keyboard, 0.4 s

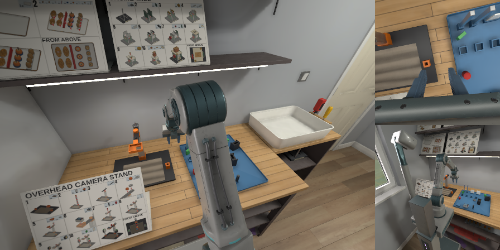R -76 549 599, -4 98 20, 99 0 17, 41. Base. Camera 775, 0 59 81, 100 0 0

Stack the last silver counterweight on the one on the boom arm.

> d97 f43 w14 i5 e3 z4
